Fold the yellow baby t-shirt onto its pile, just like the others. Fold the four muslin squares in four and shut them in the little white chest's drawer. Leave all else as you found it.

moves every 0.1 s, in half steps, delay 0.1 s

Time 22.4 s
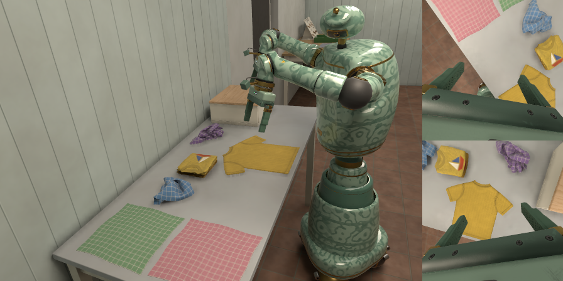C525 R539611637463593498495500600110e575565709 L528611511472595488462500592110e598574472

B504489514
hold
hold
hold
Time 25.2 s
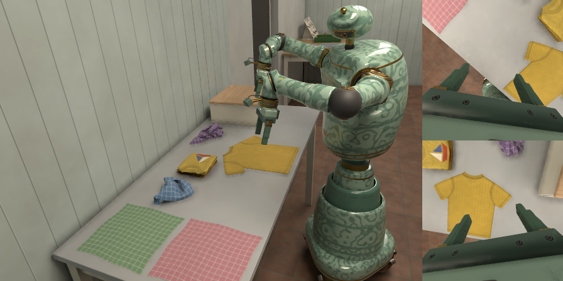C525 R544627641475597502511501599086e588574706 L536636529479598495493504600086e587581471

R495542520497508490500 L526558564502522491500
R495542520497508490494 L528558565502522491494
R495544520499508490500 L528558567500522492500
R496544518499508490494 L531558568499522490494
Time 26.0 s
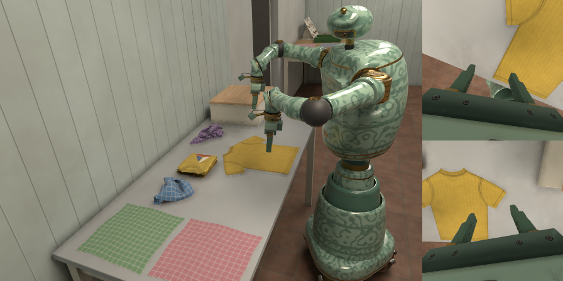C525 R543645649491600502523501597069e588584708 L548659557492600500524502597069e571593488

R504550514497510488500 L540546578499526490500
R504550514499508490496 L542544580501524489495
R506550513500508492500 L542540580502518491500
R507550511498508494496 L542536578501514496495
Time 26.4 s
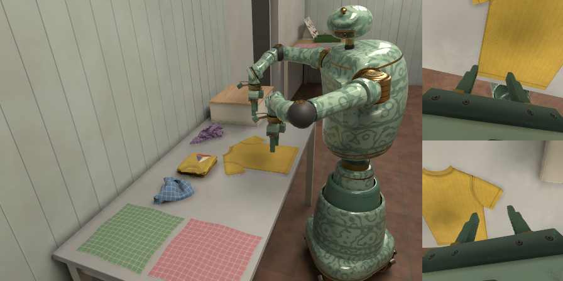C525 R544657652499600501531500595054e587589709 L558670576499600500542500591052e565600503

R507548511499508496500 L543532575
R505546511500508500497 L548530572502502499495
R505544509500508500500 L549526567
R506542507500508500497 L553524564500500500496
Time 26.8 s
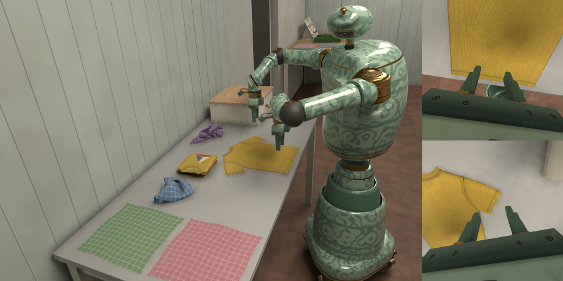C525 R545666654500600500535500594051e588594709 L566675589500600500543500590047e562605519

R506538507500506500500 L552522561e497526567
R504536507499506502500 L551520557500500500497
R504536505501506502500 L550516555
R504534505500506500496 L549514551502500499497
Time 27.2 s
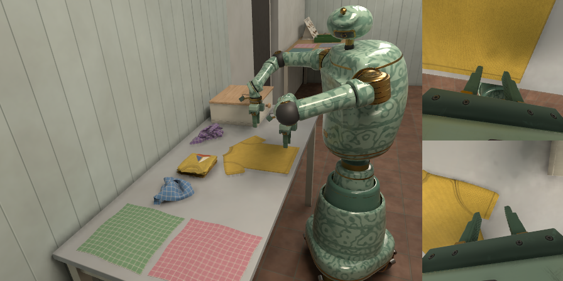C525 R546674655500600500540500592048e589598710 L577680602500600499543501590040e562609533

R504532505500504500500 L546512548
R504528505500504500500 L543510544502500499497
R503526503500504500500 L540508541
R503522503 L537506536
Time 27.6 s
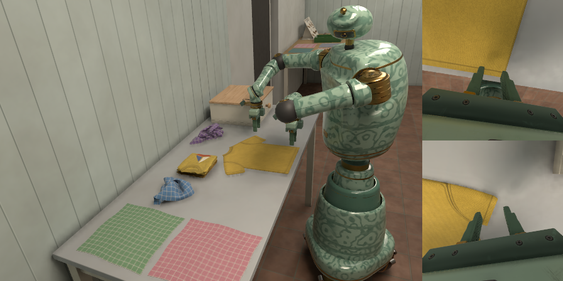C525 R546682656500600500543500590044e589601709 L588683612500600500543500590034e564611544

R502514501 L523504523
R500504500501502502497 L508500508
hold
R502498499500500500500
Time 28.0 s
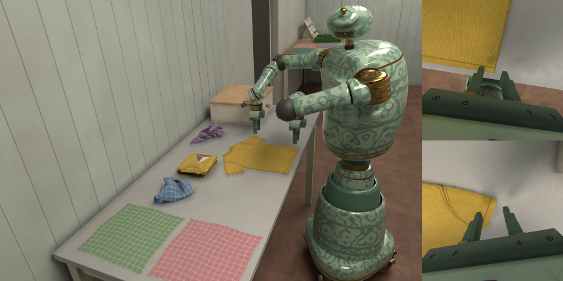C525 R546683657500600500544500590041e589602709 L589683614500600500543500590034e565612548

hold
hold
hold
R500500500 L502502499
R500512500 L502512499
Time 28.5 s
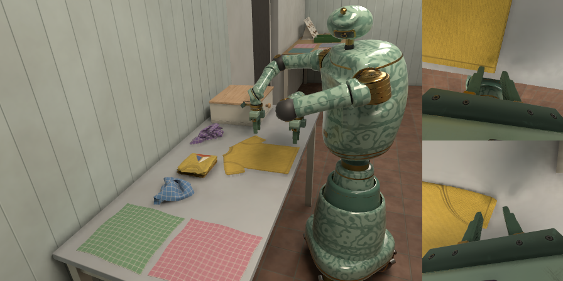C525 R546683657500600500544500590041e589602709 L590683614500600500543500590034e565612548

R500522500 L502522501
R502528499 L501528502
R500526500498500501500 L502528499
R500520500 L502518499498502501500
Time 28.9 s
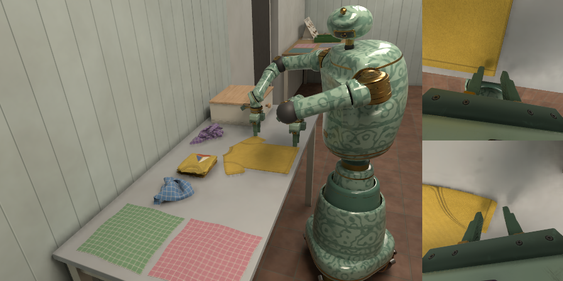C525 R546689657500600500544500590041e589605708 L590689614500600500544500590034e566616548

R502510499500500500500 L500508500
R502504499 L500504500500500500500
R500504500 L502504499
R500504500 L502504499
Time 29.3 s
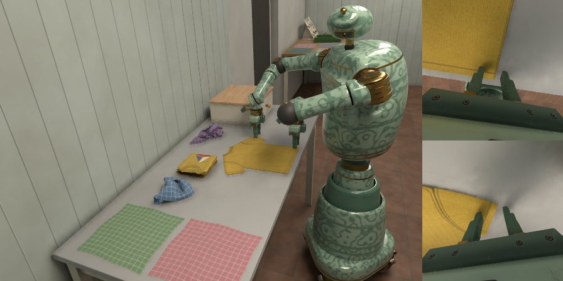C525 R546690657500600500544500590041e589606708 L590690614500600500544500590034e566617548

R502504499 L500506500
R502504499
R500504500 L500504500
R500506500 L502504499
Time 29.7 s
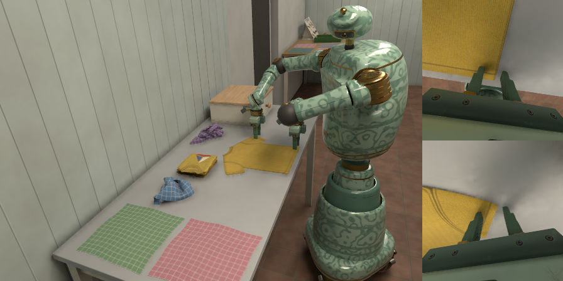C525 R546691657500600500544500590041e589606708 L590691614500600500544500590034e567617548

L502504499
R502506499 L500504500
L500506500
hold
hold
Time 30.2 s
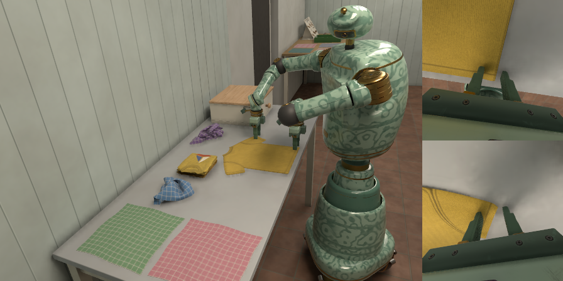C525 R546691657499600499544501590040e589607708 L590692614500600499544501590034e567618549

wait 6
L500504500500500500500
R500504500496500501500 L500504500496500501500
R500504500494500502494 L499504498494500502495
R499504498 L499504498
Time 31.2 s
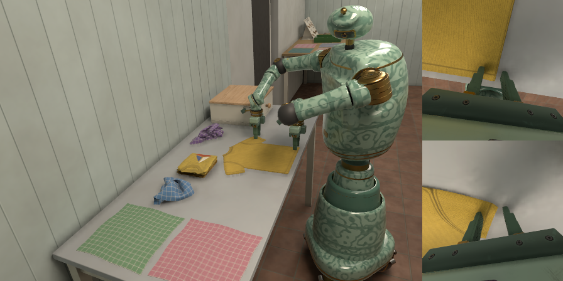C525 R546692657498600497544504590034e590607709 L590692614499600497544503590029e567617550

R499504496500500500494 L499504496500500500495
R498504494 L498504494
R498504494500500500495 L498504492500498500495
R498504492 L496504493
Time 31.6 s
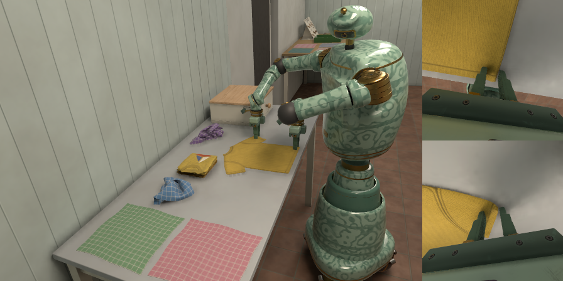C525 R546692656498600496544504590023e589607708 L589692613498600496544504590019e567617550

R498504492500500500494 L496504495500500500496
R498504492 L496504495
R498504494501500498495 L498504494500500500495
R498504494 L496504493
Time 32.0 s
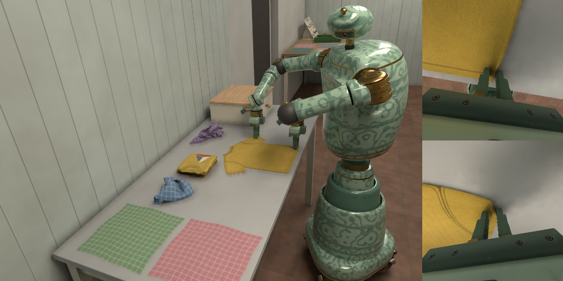C525 R545691654499600497543504590012e588607707 L589692612498600496544504590009e566617549

R498504494500500500496 L498504492500500500497
R498504492 L498504492
R498504494500500500495 L498504494
R499504496
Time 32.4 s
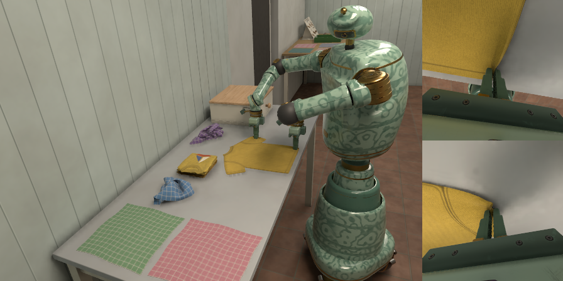C525 R545691653498600496543504590003e587607707 L588692611498600496544504590005e566616548

R499504496 L497504497
hold
hold
hold
hold
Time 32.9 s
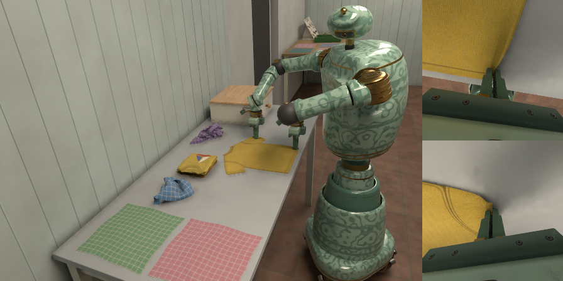C525 R544691653498600496543504590003e587607706 L588692611498600496544504590005e566616547

L499506498
hold
L499504498
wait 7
L499506498
hold
R500506500 L499504498
hold
R500504500
hold
hold
hold
hold
L499506498
hold
L499504498
hold
hold
hold
hold
L499506498
hold
L499504498
hold
hold
hold
hold
L499506498
hold
L499504498
hold
hold
hold
hold
L499506498
hold
R500506500 L499504498
hold
R500504500
hold
hold
R499490498 L499500498
R499476496 L499496498
R495462491 L497492497
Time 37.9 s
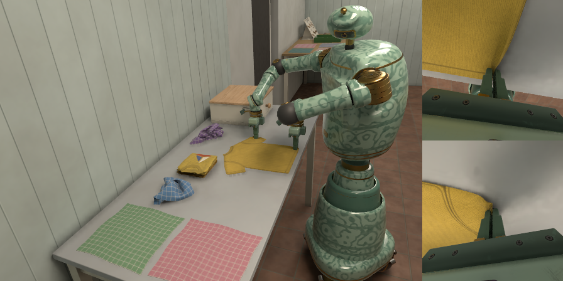C525 R544689652498600496543504590003e587606707 L588691611498600496544504590004e566616547

R494458487 L498486494
R492456479504500499500 L498484494503500497500
R488456472506500498500 L498484492507500496500
R484456463510502499500 L495484489511500495500
